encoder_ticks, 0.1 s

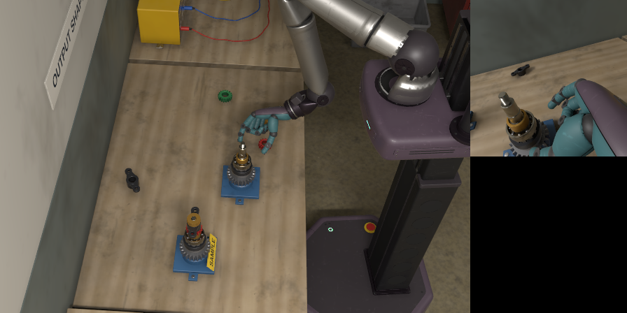R joints 36 78 0 125 -37 -75 44, 417 -59 130, 43 59 -69, 81 -59 1, 42, tips 15 8 124, 15 86 126, 7 44 71, -10 41 61, -21 39 56. Torso joints 914. Base. Camera 576 1091 1536, -6 -62 -78, -100 7 2
2455,2933,2047,3467,1626,1200,2552,42,15,8,124,15,86,126,7,44,71,-10,41,61,-21,39,56,914,0,0,2048

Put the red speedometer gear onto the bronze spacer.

2516,2956,1942,3409,1465,1198,2590,43,15,8,124,15,87,126,7,44,73,-10,41,63,-21,39,58,914,0,0,2048
